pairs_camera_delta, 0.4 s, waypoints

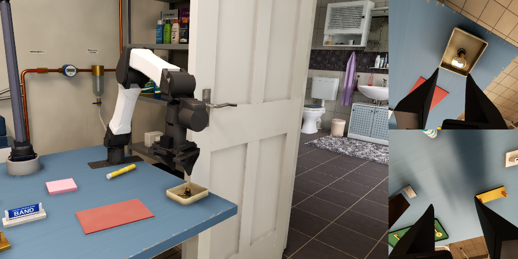R -545 122 579, -6 97 25, 84 -9 54, 75. L -36 113 874, -9 97 25, 85 20 -49, 52. Camera 403, 4 -97 -24

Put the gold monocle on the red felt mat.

L: position x=+6 y=+24 z=-9 rotation rx=-1.1 ry=+9.1 rz=+2.5
